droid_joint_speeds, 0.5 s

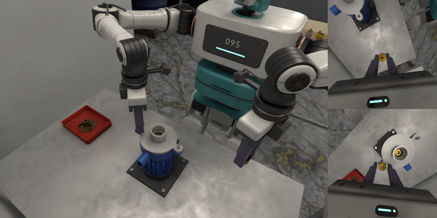R joints 99 34 -88 99 -82 95 -70, 460 -137 202, 0 0 -100, 71 70 0, 39. L joints 132 39 -119 106 -60 83 131, 425 185 262, 0 0 -100, -97 26 0, 27. Torso joints 346. Base. Camera 785 188 708, -59 -41 -69, -59 81 2

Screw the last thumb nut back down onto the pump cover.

[0.01, 0.00, -0.01, 0.00, 0.01, -0.01, 0.58, 1.00, 0.00, 0.00, 0.00, 0.00, 0.00, 0.00, 0.00, 1.00, 0.000, 0.000, 0.000, 0.000]
